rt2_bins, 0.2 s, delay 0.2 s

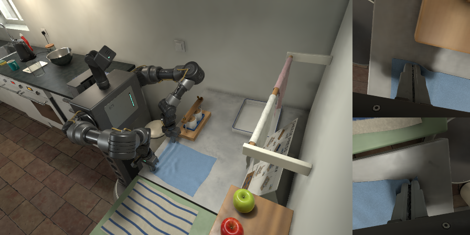R 341 -118 14, 0 0 -100, -100 0 0, 3. L 344 120 14, 0 -1 -100, 100 0 0, 1. Base. Camera 968 -583 1026, -47 59 -66, 84 52 -14

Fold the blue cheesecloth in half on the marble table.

0 128 128 128 128 128 128 243 128 127 132 127 129 128 223 128 128 128
